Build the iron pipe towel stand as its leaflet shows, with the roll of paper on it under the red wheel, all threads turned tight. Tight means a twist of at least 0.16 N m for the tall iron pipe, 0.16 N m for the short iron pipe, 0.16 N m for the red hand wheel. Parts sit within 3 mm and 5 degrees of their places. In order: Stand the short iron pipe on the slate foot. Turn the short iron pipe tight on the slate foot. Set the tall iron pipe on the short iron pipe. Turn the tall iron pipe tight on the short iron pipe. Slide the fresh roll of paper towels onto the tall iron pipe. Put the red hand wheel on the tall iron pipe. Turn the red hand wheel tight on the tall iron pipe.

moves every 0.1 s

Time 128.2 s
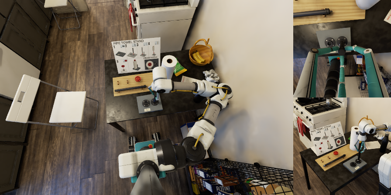C568 R519724344499600500590501456026t500481700i515509700m482511699e606666322

R499499499500526500500t500511497i490494496m513492496e501496499
R499499498500543500500t500519494i481489491m523486492
R499499498500559500500t500521493i475487489m525484490
R499499499500567500500
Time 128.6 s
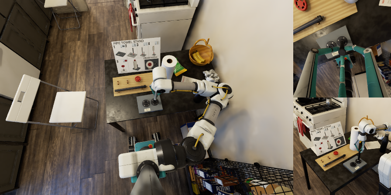C568 R519724344499600500566501425022t500483699i515507699m485510699e606665322

R499499499500571500500i474488489m524483490
R499499499500572499500t500520493
R499499499500573500500t500521493i473487488m525482489
R499499499500573500500t500522492i471486487m527481488e501499499
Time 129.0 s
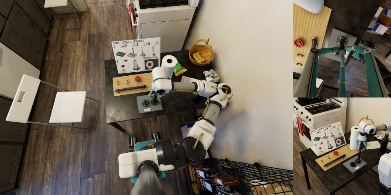C568 R519724344500600500492500400022t500484699i515507699m485511699e606666322

R499499499500574500500t500524491i469485485m529479486
R499499499500574500500t500526490i465484483m532477484
R499499499500574500500
R499499500500573500500
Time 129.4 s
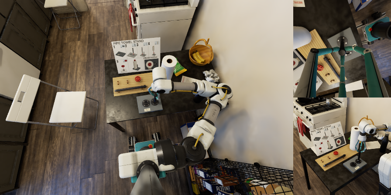C568 R519724344500600500421500439021t500484698i515508699m485511699e606666322

R499499500500573500500
R499499500500573500500e501500499
R499498500500573500500
R499498500500573500500
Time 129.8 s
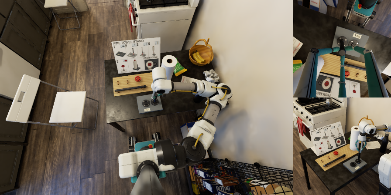C568 R519724344500600500401500516021t500484698i515508699m485510699e606667322

R499499501500574500500i464484482
R499499501500574500500
R500499501500574500500e502499498
R500498501500572500500
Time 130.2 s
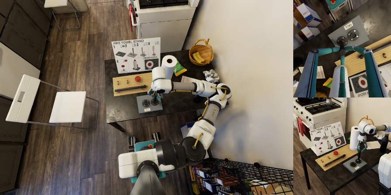C568 R518724344500600500445500584021t500484698i515508699m485510699e606667323

R500498501500564500500
R500499500500553500500i464485482m531477484
R501499500500535500500
R501498500
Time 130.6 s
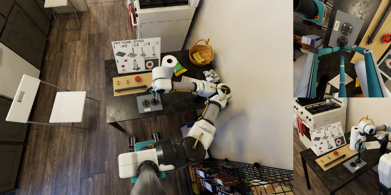C568 R518724344500600499506501600021t500484698i514508699m485510699e606667322

hold
hold
hold
R501498500500520500500
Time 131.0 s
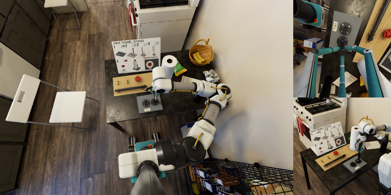C568 R519724344500600499512501599021t500484699i514508699m485510699e606667322

R501499500500536500500i463486482m531477484
R501499500500536500500
R501498500501523499500
hold
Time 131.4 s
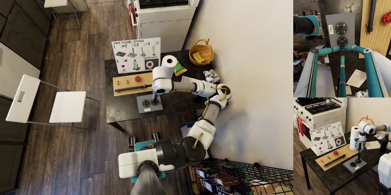C568 R519724344499600499544501590021t500484699i515507699m486511699e606668322

Ri462488482m529475484
hold
R501498500500500500500
R501499500500508500500i461489482m528474485
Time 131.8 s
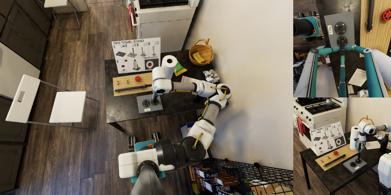C568 R519724344500600500546500589021t500484699i515506699m486511699e606668322

R501499500500521500500
R501499500500527500500
R501498500500521500500i460490482m528473485
hold
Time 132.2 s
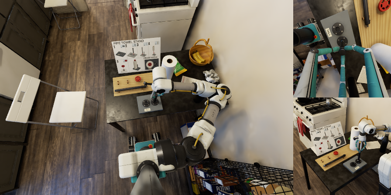C568 R519724344500600499564501577021t500484699i516506699m487511699e606668322

Ri459492482m526472485
hold
hold
R500499500501506500500i459493481m526471484
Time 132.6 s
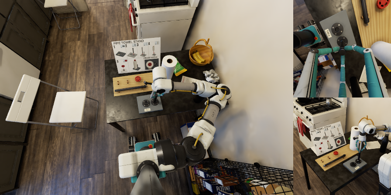C568 R519724344499600499566501575021t500484699i516506699m486511699e606668322

R500499500501511500500
R500498500500511500500
Rt501526491i458493481m526470485
hold
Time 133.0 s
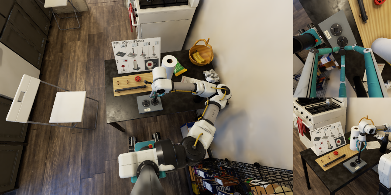C568 R519724344499600499573501568021t500484699i516506699m487512699e606669322

Rt501525491i457495481m525468485
R501499499
hold
Rt500513496i480494493m515486494
R501498499t500501500i500499500m501500500
Rt500499500i501501500m499500500
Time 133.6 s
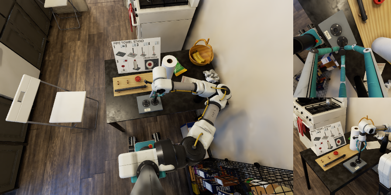C568 R519724344499600499574501568024t500482699i517505699m486513699e606668322

Rt500499500i500502500m498500500
Rt500499500i500502500m497500500
Rt500499499i501502499m497501500
Rt500492500i507506500m492503500
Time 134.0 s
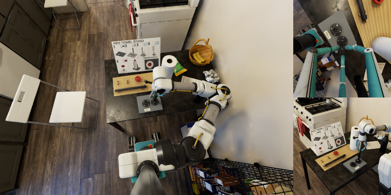C568 R519724344499600499574501567029t500479699i518508699m482513699e606668322

Rt500486500i510509500m490504500
Rt500489500m491503500
Rt500495500
Rm498500500
Rt500501500
hold
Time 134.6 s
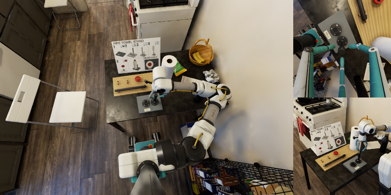C568 R519724344499600499574501567052t500467699i528516699m472516699e606668322

hold
R499496499501497499500
R498492499501492500500e502493500
R497486499502483500500
R494481500502475500500
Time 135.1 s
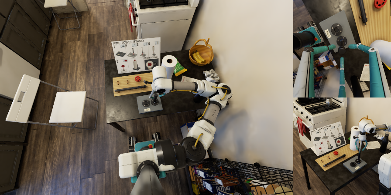C568 R518721344499600501566500575052t500467699i528516699m472516699e606667322

R491477503503467500500
R486476505503462499500e492482508
R482477507504459499500e488477510
R479480507504458498500e486479511
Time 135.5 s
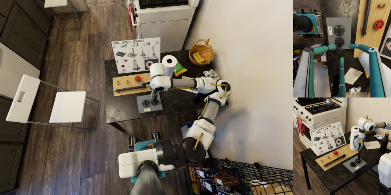C568 R514714347499600504529496596052t500467699i528516699m472516699e603662325

R477484508504458498500e485487511
R476487509504458498500
R475491510504458498500
R475494510504458497500
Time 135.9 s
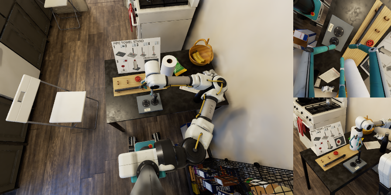C568 R506711350499600508482492598052t500467699i528516699m472516699e596658329

R474497510504457496500
R474499509504457496500
R474502509504458496500
R474504509504458496500
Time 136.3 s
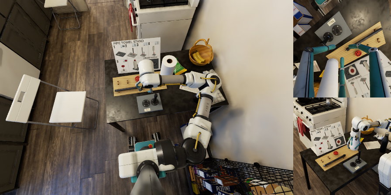C568 R498711354498599511438490578052t500467699i528516699m472516699e589658333

R474507509505458495500
R474509509505458495500e482501507
R475511509505458494500
R476512509505458494500
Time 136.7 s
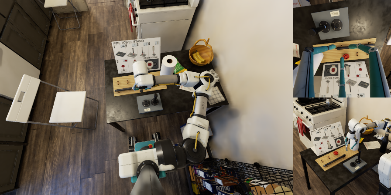C568 R490714358498599515409492540052t500467699i528516699m472516699e582659336

R477514508505458493500
R477515508505458493500
R481513506504465494500
R488509503503477497500
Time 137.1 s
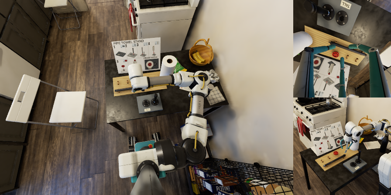C568 R484719361498598519400499497052t500467699i528516699m472516699e576660338

R494503501
R498500499501497500500
hold
hold
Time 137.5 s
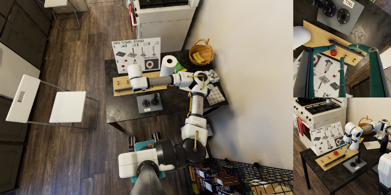C568 R483719361497598520400499491052t500467699i528516699m472516699e575660338

R493506502501487497500
R487512504503474495500
R482519507504463492500
R480521507505459491500
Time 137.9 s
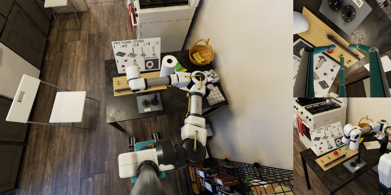C568 R479724363497598522407505464052t500467699i528516699m472516699e573661339

R481522508505459491500e487501503
R482522507505458491500
R483523507505459491500
R484524507505459490500
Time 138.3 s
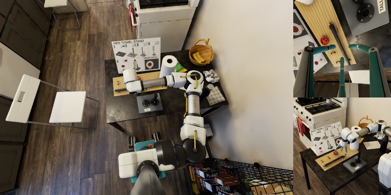C568 R474731366496597525434517427052t500467699i528516699m472516699e568661340

R485525507505459490500
R487525508506459489500
R489525507506459489500
R490525507505461489500
